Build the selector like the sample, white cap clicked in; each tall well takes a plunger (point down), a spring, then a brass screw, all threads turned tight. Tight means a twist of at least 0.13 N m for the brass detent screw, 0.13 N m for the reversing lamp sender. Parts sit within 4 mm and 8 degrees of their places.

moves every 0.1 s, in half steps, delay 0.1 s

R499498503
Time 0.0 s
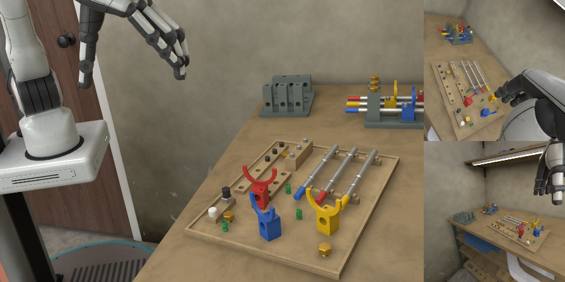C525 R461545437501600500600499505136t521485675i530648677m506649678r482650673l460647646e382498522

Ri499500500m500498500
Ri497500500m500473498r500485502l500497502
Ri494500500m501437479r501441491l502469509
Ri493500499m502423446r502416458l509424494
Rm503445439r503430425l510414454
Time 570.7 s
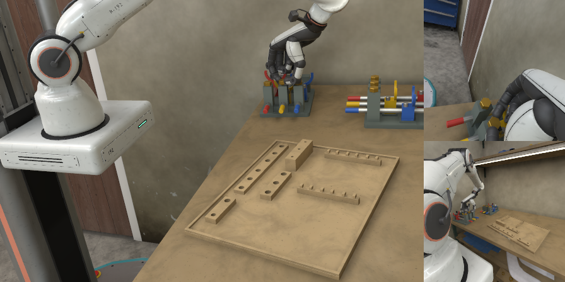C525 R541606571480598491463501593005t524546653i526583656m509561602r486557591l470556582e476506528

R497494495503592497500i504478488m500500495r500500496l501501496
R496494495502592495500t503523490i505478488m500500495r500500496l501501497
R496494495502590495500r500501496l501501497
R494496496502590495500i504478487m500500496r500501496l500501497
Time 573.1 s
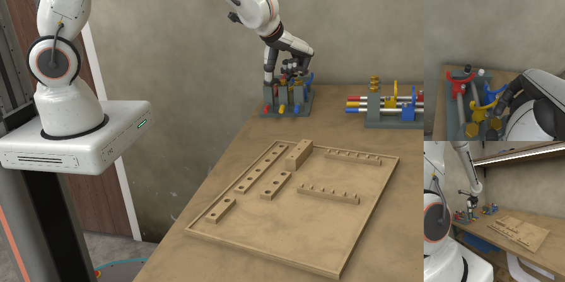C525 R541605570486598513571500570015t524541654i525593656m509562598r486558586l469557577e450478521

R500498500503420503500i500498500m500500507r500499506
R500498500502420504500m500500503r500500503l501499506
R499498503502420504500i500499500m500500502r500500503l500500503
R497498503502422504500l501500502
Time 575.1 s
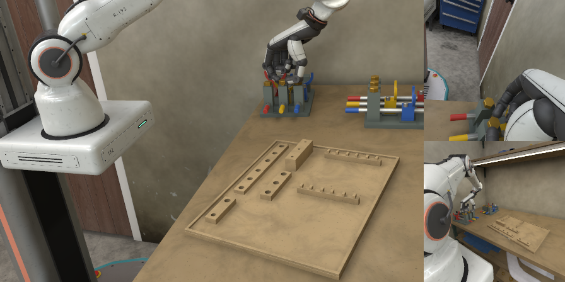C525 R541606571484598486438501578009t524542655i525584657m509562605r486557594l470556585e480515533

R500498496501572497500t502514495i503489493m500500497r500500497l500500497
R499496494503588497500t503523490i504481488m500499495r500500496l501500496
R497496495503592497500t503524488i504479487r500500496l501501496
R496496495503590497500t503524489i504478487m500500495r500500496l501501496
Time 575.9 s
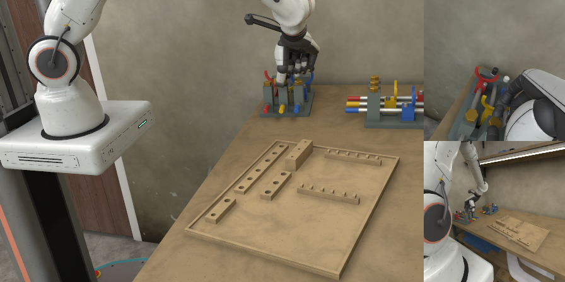C525 R541606570482598512556501583004t524547654i526583656m509561595r486558585l470557577e457482520

R491496500500590496500
R490496498497586495500m500501497r500501497l500501497
R490496498497580495500
R493496499498554496500i504477487m500502498r499502498
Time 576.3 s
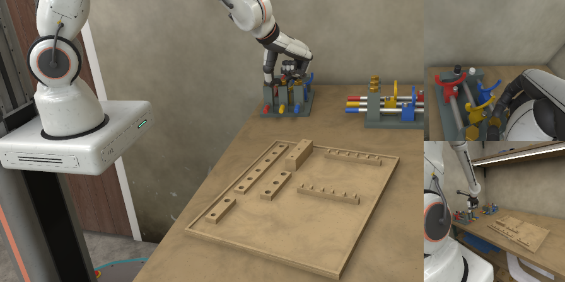C525 R541606570493598521595500531004t524548654i526583656m509562591r486559581l469559573e442473523

hold
hold
hold
Rt502514494i503485493m500500499
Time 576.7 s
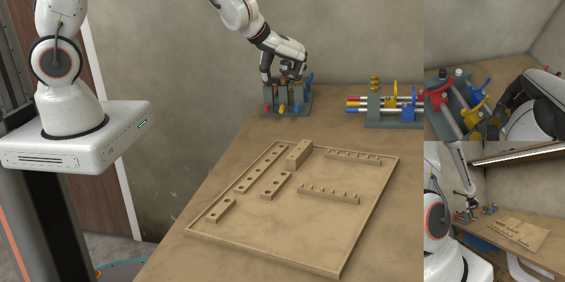C525 R541606570495598521597500523004t524548654i525583656m509563590r486560580l469559573e441473523

Rt500502499i500497499m500500499
R496496500499496498500t500499500i500501500m500500501
R496496500499490498500t500498500m500500501
R496496500500482500500i500501499
R497496499500472500500t500497500i500501499
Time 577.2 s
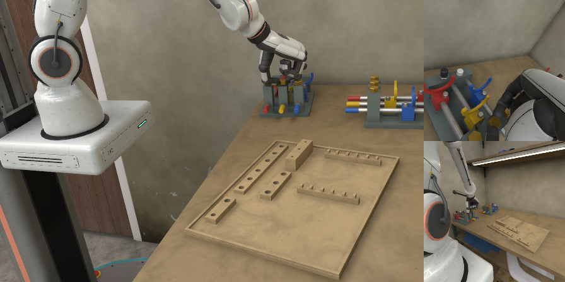C525 R541605570495598520596499528008t524546654i525586657m509563590r486560580l469559573e441473523

R500496500500450500500t500496500i500505499m500499504r500499502l500499502
R501496502501430502500i499506499m500499508r501496505l501496504
R501498502501422502500m500500508r500498508l501497507
R500498500501420502500i500501500m499500509r500499506l501499504
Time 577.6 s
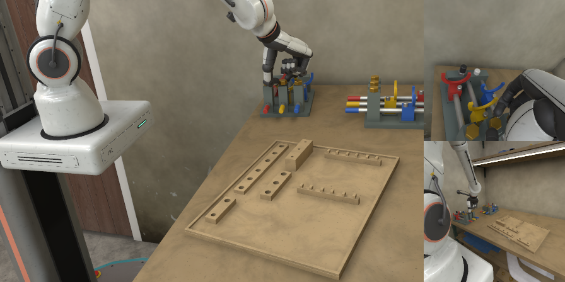C525 R541605571488598515576500565014t524542654i524592656m509562596r486557584l469556576e450478521

R500498500502420504500m499499507r500500504l501500503
R500498500502420504500m500499505r500500503l500500502
R501498502502420504500m500500503r500500503l500500502
R499498503502420504500r500500503l500500502
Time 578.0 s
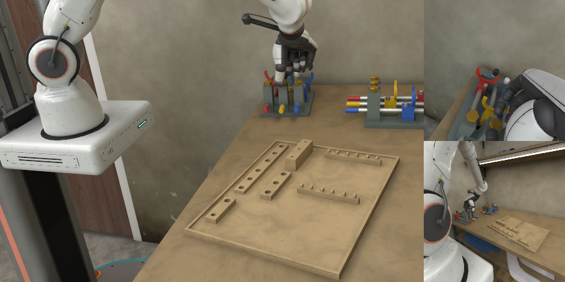C525 R541605570482598504525501597014t524542654i525592656m509561604r486557590l469556580e464489522

R497500503502420504500r500500503l501500502
R496500502500422504500r500500503l501500503
R498498501497422503500
R497498503497422503500
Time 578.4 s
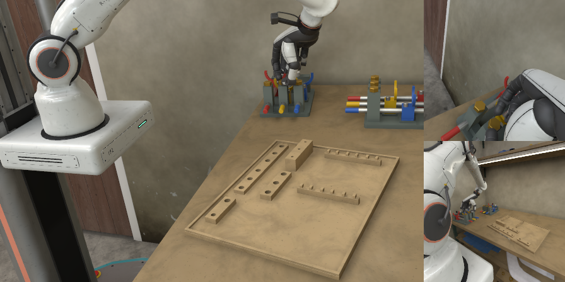C525 R541605570483598493465500594014t524542654i525592656m509562605r486557594l470556583e476505528

R496500502498442505500l500500501
R496502502497466503500
R496502500499484503500
R496500500499494503500
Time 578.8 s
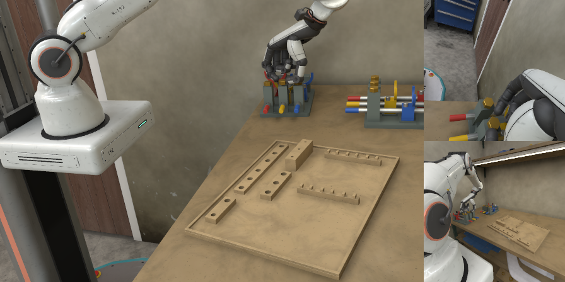C525 R541605571486598486433501574014t524542654i525592656m509562605r486557594l470556585e480515533

hold
hold
Rt500502500i500498500
Rt500504500i500496500
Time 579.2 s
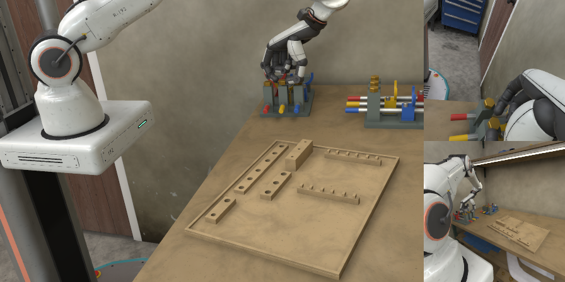C525 R541605571485598486432500573014t524542654i525592656m509562605r486557594l470556585e480516533

R497498499500502500500i500496500
Rt500503500i500495500
R497496499499502498500t500498500i500495500
R498496501499508498500t500497500i501495500
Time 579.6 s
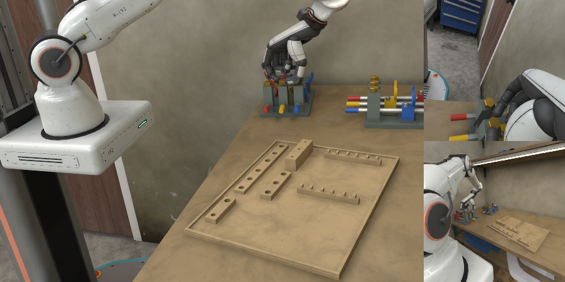C525 R541605570485598486433501574009t524545654i525587657m509562605r486557594l470556585e480515533

R499498498500540500500i501495500
R500500496502572499500i501495500
R499496494503588497500t500502500i500499500
R499496494503592497500t501511497i501491495m500500498r500500498l500500498
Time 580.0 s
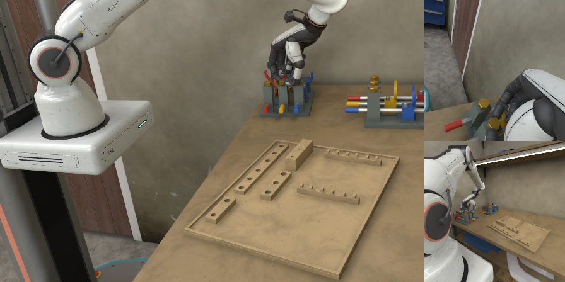C525 R541606571479598493472501596010t524541655i526584657m509562605r486557594l470556585e475503526

R497496493503592497500t502521492i503483490m500499495r500500496l501500496
R497496493502592495500t503526488i504477486r500500496l501501496
R495496494502592495500t503524489i504479487m500500495r500500496l501501496
R496496495502590495500t505524489i504477487m500500495r500500496l501501496
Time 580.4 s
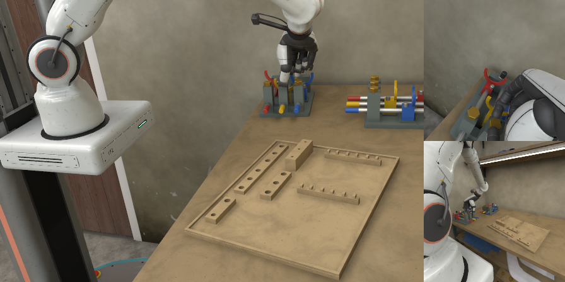C525 R541606571480598508541501591004t522546653i528582656m509561600r486557590l470556580e460486521

R494496496500590496500r500500496
R494496496497590495500i503477486m500500496r500501496l500501497
R493496494498586496500m500500496r500501496l500501497
R491496495498580496500
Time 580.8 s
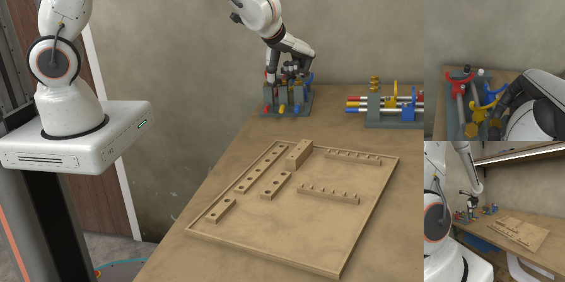C525 R542606570490598519589500546003t522547654i526582657m509561594r486558585l470558576e445475522

R491496495498554496500i504478486m500501496r499501496l500501497
R492496497497520497500
hold
Rm500502498r500502498l500501499
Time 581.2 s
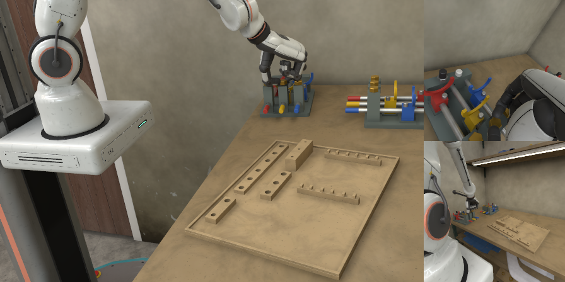C525 R542606570496598520597500522004t522547654i526583657m509562590r486558581l469559573e441473523

Rt505519491i504480489r500501499
Rt502508497i501491496m501500500
Rt500499500i501500500m500498501r500499501l500499501
R495496498500496500500t500499500i500501500
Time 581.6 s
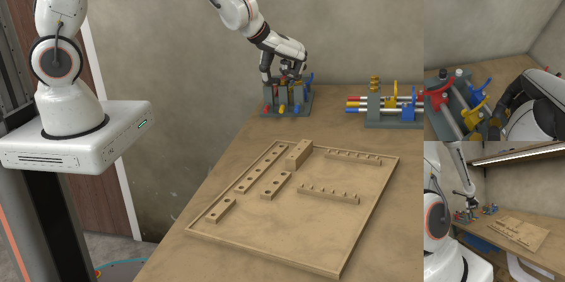C525 R541605570496598520597500523005t522547654i525584657m509563590r486559580l469559573e441473523

R497496497500492500500t500498500i500501500
R497496499500484500500t500497500i500500499
R497496499500474500500t500495500i500503499m500500501r500500501
R498496501500454500500t501496500i499506498m500499507r500500505l501497504
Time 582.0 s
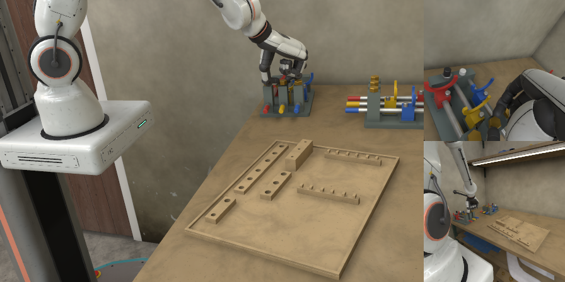C525 R541605570493598519594500534010t522544654i525587657m509562590r486558581l469559573e442473522

R501496502502434499500i499506499m500500509r500499505l501499504
R503498501503422501500m500500509l501498508
R503498501502418504500t501500501i500500501m500501508r500499507
R500498500502420504500i500499500m500500506l501499506
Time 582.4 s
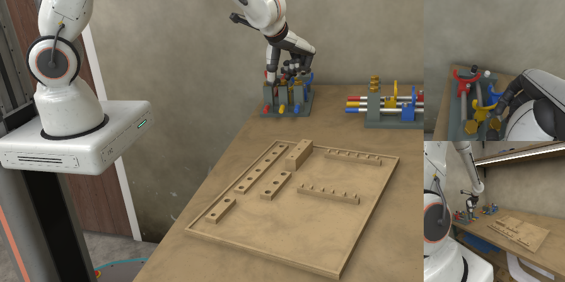C525 R541605571485598512561500579015t523541654i524593657m509562601r486557588l469556581e453480520

R498498501501422502500i500498500r500500506
R498498501502422504500
R499498503502420504500
R499500503502418504500
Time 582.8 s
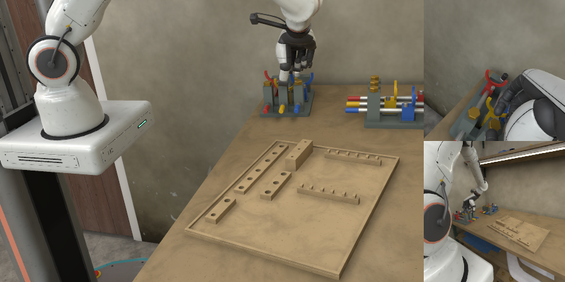C525 R541605571481598501505500600014t524541655i524592657m509561605r486557593l470556584e467492522

R496500502500420504500
R496498502497420503500
R497498503497422503500
R496500502497440503500
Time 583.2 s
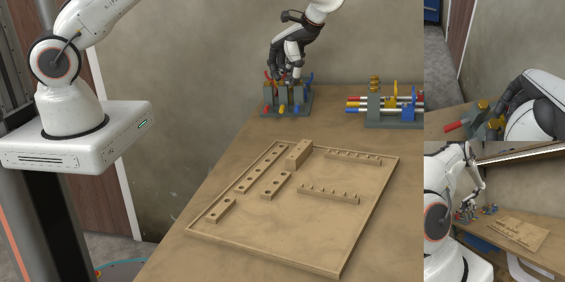C525 R541604571485598489447501585014t524541655i524592657m509561605r486557594l470556584e477508530

R496504502497460503500
R496502502497480503500
R497500499499494503500
R497498499
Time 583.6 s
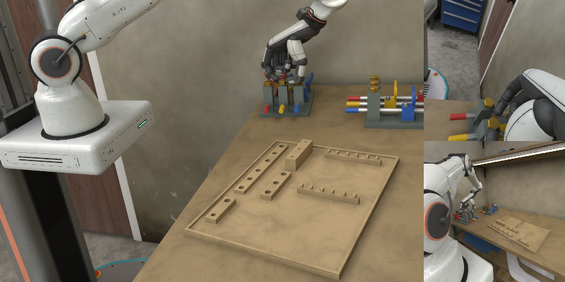C525 R541605571486598486432501573014t524541655i524592657m509561605r486557594l470556584e480515533

hold
hold
hold
Rt500504500i500495500
R497498497i501495500
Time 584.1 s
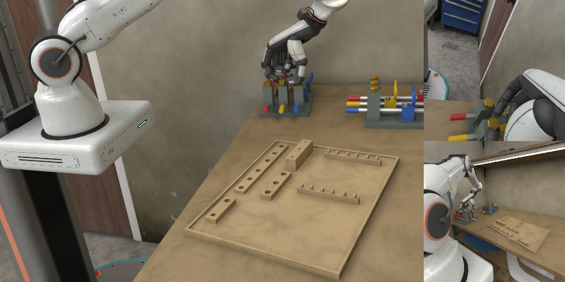C525 R541605571485598486432500573014t524542655i524592657m509561605r486557594l470556584e480516533

R497498497500502500500i501495500
Rt501498500i501494500
R497498499500502500500t500498500
R497498499500508500500i500494500
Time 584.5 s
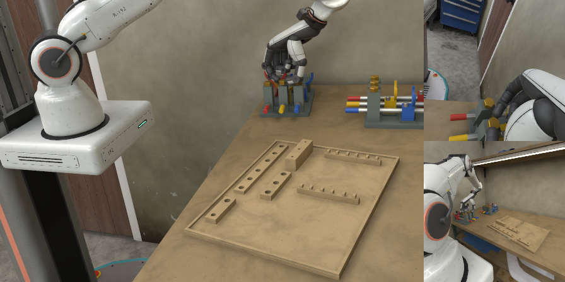C525 R541605571485598486433500574008t524544655i526585657m509561605r486557594l470556584e480515533

R498498496500540500500t500505498i500496497
R499498494501572497500t501515494i502488493m500500497r499501497l500500497
R499498494501588497500t503523490i504481488m500500495r500500496l501500496
R499496494503592497500t504523489i505478486r500500496
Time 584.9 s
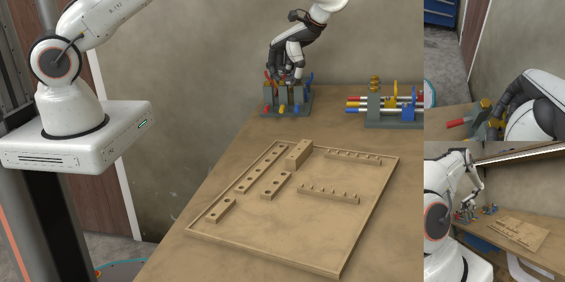C525 R541606571480598491464501593005t524546654i526583656m509562603r486557592l470556583e475503526

R497494495503592497500t504523489i505476486m500500495r500500496l501501496
R496494495502592495500m500500496r500500496
R494494496502592495500m500500496r500501496l501501497
R494496496502590495500i505477486m500500496r500501496l500501497
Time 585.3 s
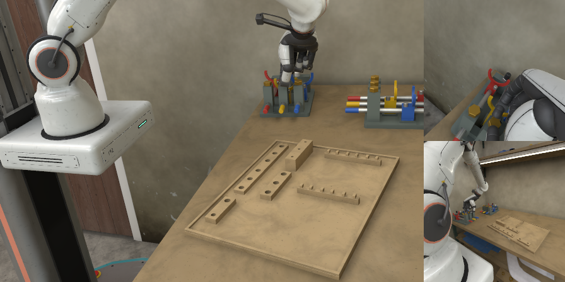C525 R541606570479598506533501594004t524547654i526582657m509562597r486557587l470557578e460485521

R492496497500590496500t504524489m500500496r499501496l500501497
R492496497500590496500m500500496r499501496l500501497
R490496498500586496500m500501496r499501497l500501497
R489496496498582496500
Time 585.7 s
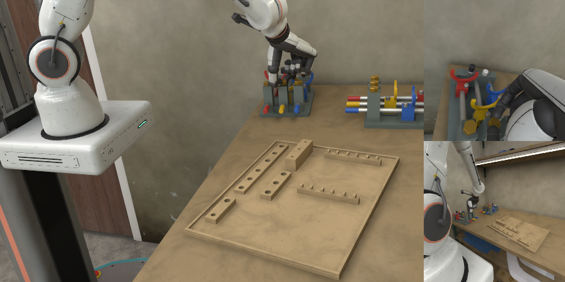C525 R542606570490598519589500545004t524547654i525582657m509562591r486558581l469558574e445475522

R492496497498552496500t504523489m500502498r500502498l500501498
R493496499498520496500
hold
hold
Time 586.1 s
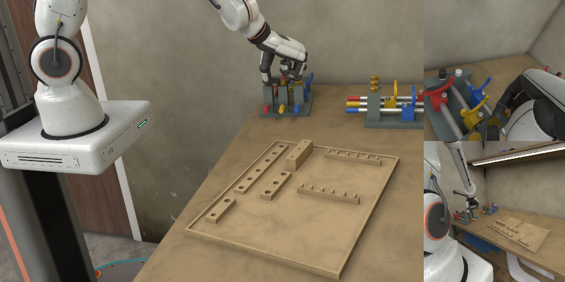C525 R542606570496598521598500522004t524548654i525583657m509564589r486560580l469559572e441473523

hold
Rt503519491i505479487r500501499
R496496500499496498500t501508497i502491496
R496496500500494500500t500499500i500499500r500499500
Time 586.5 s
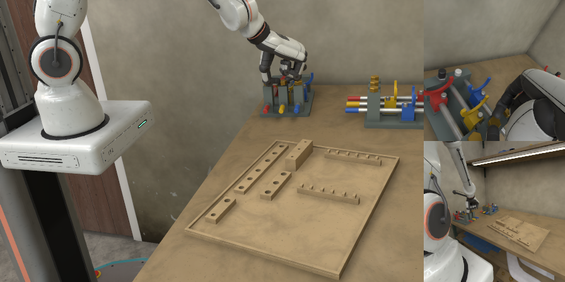C525 R542606570496598520597499522004t524548654i525583657m509564589r486561579l469559572e441473523

R496496500500490500500t500499500i500501500r500499500
R496496500500482500500t500498500i500501500
R496496500500472500500t500498500i500501499
R498496501500452500500t500495500i500503499m500500501r500500501l500500501
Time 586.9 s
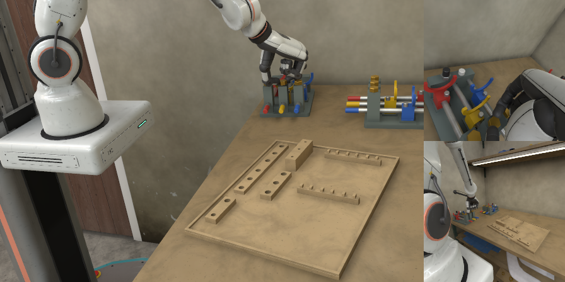C525 R541605570493598519594500533008t524546654i525586658m509564589r486560579l469559572e442473522

R501496502500430500500t500495500i499506498m500499507r500500505l500499504
R501498502501422502500t500498500i499506498m500497510r500499505l500498504
R501498502503420501500i499503499m500498511r500498510l501497508
R500498500503418503500m500500508l501499504
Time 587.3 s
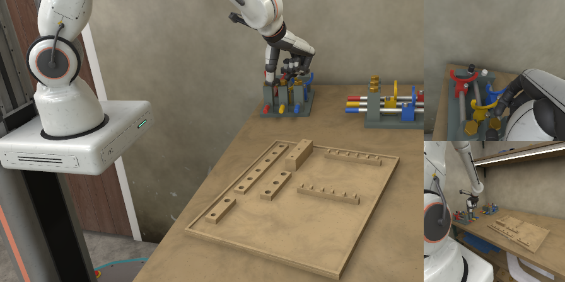C525 R541605571485598511559500580014t524542654i524593656m509561599r486558586l469557577e454480520

R500498500502420504500i500499500m500501506r499500505l502497505
R499498503502420504500r499500503l501499504
R497498503502420504500r500500503
R498500501499422503500
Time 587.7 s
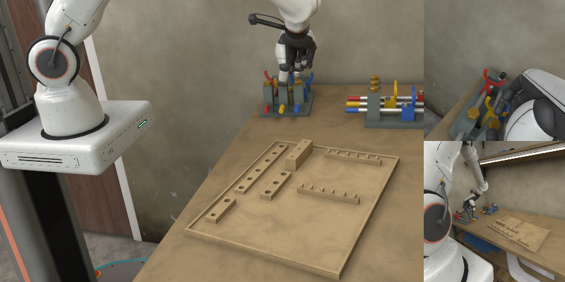C525 R541605571481598502509500600014t524542654i524592656m509562605r486558592l470555583e468493523

R498500501499420503500l500500502
R497498503498420505500
R495500504498424505500
R496502502497442503500
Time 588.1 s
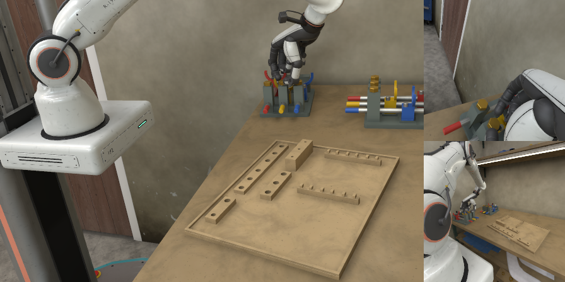C525 R541605570484598490450500587014t524542654i524592656m509562605r486558594l470555585e478510530

R496502500497466503500
R496500500497484503500
hold
hold
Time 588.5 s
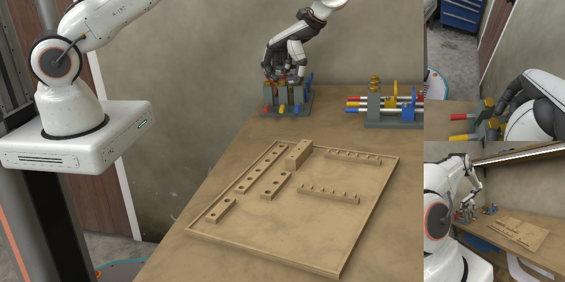C525 R541605570486598486432500573014t524542654i524592656m509562605r486558594l470555585e480515533

R497498499500500500500
Rt500502500i500498500
Rt500504500i500496500
R498498501i500496500
R498498501500502500500t500503500i500496500
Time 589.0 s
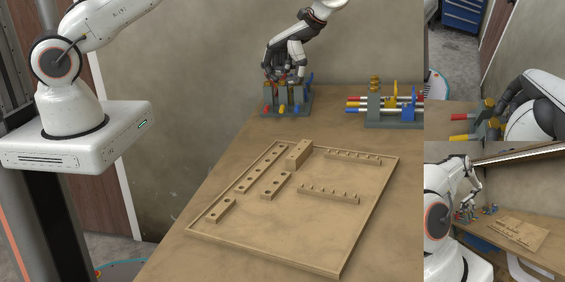C525 R541605570485598486432500573010t524545654i525590656m509562605r486558594l470555585e480516533

Rt500497500i500495500
R497498499500502500500
R497498499500508500500i500495500
R498498496499540498500i500495500
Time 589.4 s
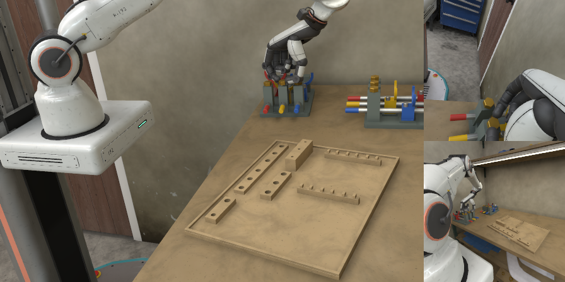C525 R541605571485598486433500575010t524543654i525585656m509562605r486558594l470555585e480515533

R500498496501574497500t500501500i500499500
R499496494503588497500t501508498i501495497m500500499r500500499l501501498
R498496492503590497500t502518494i503486492m500500496r500500496l501501496
R497496493503590497500t503525489i505478487m500500495
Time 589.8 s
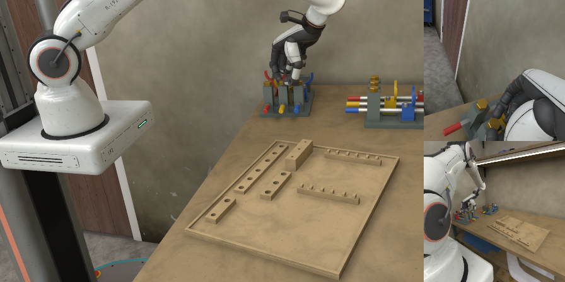C525 R541606571479598495481501598007t524544654i525583656m509562604r486558593l470556584e472498524

R495496494502592495500i505478486m500500495r500500496l501501496
R493496494502592495500t503525489i505476486m500500496r500500496l501501496
R492498497500592496500m500500496r500500496
R492498497500590496500t502524488m500500496r500501496l500501497
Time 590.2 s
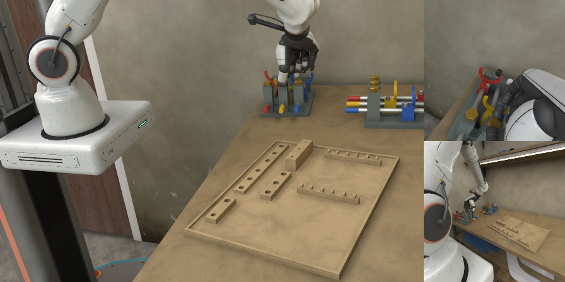C525 R542605570481598510549500587005t525546655i525584657m509562598r486558587l470557578e456482520

R490498498500588496500i505476485m500500496r499501496l500501497
R488498499499586498500m500500496r499501496l500501497
R488498499497580499500m500500496r499501496l500501497
R489498501497554497500
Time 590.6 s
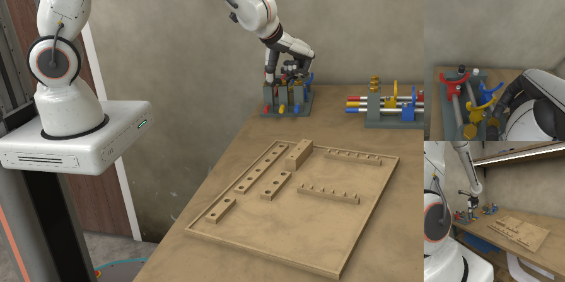C525 R542605570492598520593500538005t525547654i526584657m509562593r486558583l470558575e443473522

R492498502498520496500m500501497r500502498l500501498
hold
hold
R493498503498498501500t501520491i504478487m500501500r500501499
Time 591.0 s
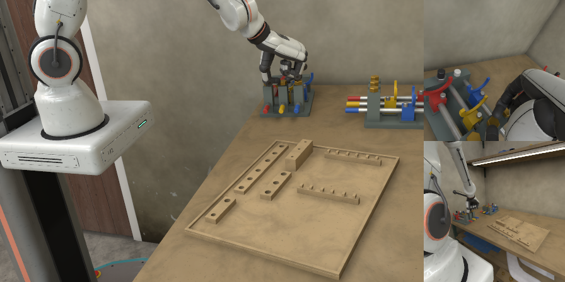C525 R542605569496598521598499522005t526547654i526584657m510563589r486560580l469559572e441473523

Rt500508496i501490495
R493498503500494500500t500499500i499500500m500500501r500499500
R493498503500490500500t500498500i499501500m500499500
R495498503500482500500t501497500i501502499
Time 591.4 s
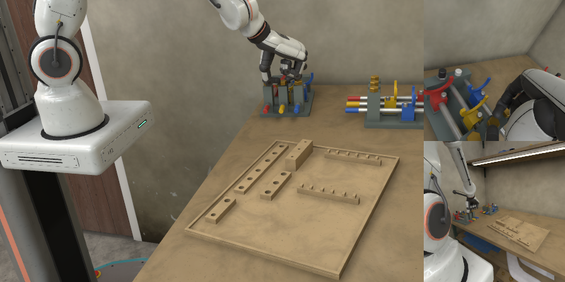C525 R541605570496598520597499525006t525547654i525585658m509564590r486560580l469559572e441473523

R496498502500472500500t500497500i500502499
R500496500500450500500t500495500i500504499m500500501r500500501l500500501
R501496502501430502500t499496500i499506499m500499508r500497504l500499502
R501498502501422502500t499498500m500498510r500498508l501497507
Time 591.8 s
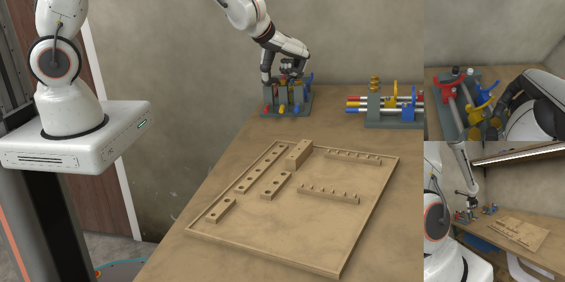C525 R541605570490598517585500553012t525543654i525589657m509563590r486559581l469559573e447476521

R500498500501420502500i499502500m499498510l501498505
R500498500503420503500i500499500m499500508r500500504l501498507
R500498500502420504500r500500503l501499506
R501498502502420504500r500500503
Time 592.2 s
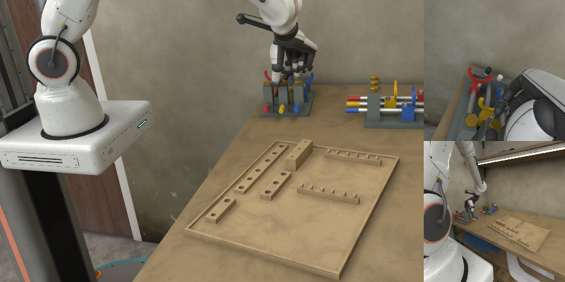C525 R541605571483598507539500592014t525541654i524592657m509561603r486557588l470556580e461486521

R499498503502422504500m500501502r500500503
R496500502500420504500r500500503l500500501
R496498502500420504500
R497498503499420503500
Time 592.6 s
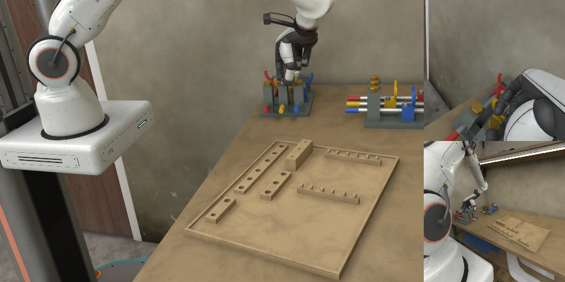C525 R541605571482598496479500598014t525541654i525592657m509562605r486557592l470556584e473501526

R497500503497424503500
R496502502497444503500
R496502502497464503500
R496500500497482503500
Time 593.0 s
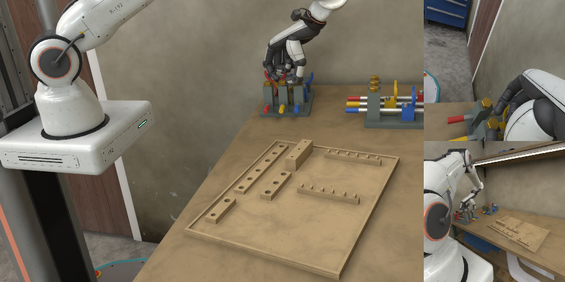C525 R541605571486598487436501577014t525541654i525592657m509562605r486557593l470556584e479514532

hold
hold
hold
Rt500502501i500497500
